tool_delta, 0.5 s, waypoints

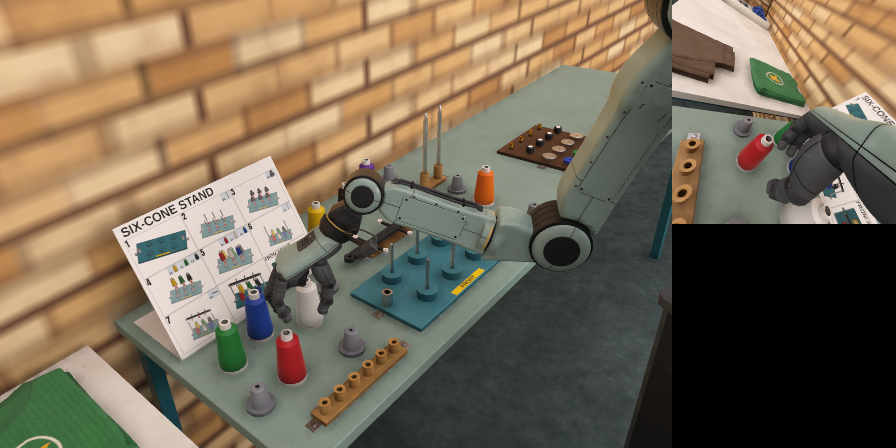R -109 715 876, -4 100 -1, -99 -4 -16, 50, tips 20 21 149, 31 90 150, 8 90 150, -13 48 80. Base. Camera 1667, -3 52 86, 100 7 0

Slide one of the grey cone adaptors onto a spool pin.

R593598533501500500501t500500500i500501500m500501500r500500500
